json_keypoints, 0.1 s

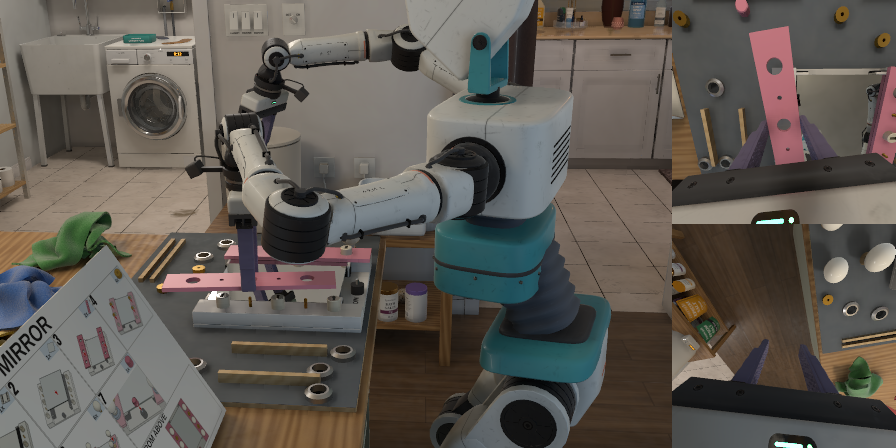R 674 -153 173, 32 -2 -95, 7 100 0, 56. L 398 313 103, 1 0 -100, 46 -89 1, 57. Base. Camera -273 1343 651, 41 -84 -35, -90 -43 -2
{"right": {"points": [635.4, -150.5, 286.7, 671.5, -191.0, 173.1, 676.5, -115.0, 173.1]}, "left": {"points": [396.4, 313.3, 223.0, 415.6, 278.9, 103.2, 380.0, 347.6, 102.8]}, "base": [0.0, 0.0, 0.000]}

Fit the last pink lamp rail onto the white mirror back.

{"right": {"points": [634.9, -150.4, 287.0, 671.1, -190.9, 173.4, 676.1, -115.0, 173.4]}, "left": {"points": [363.2, 298.9, 218.0, 375.5, 266.6, 98.0, 351.9, 331.8, 98.1]}}
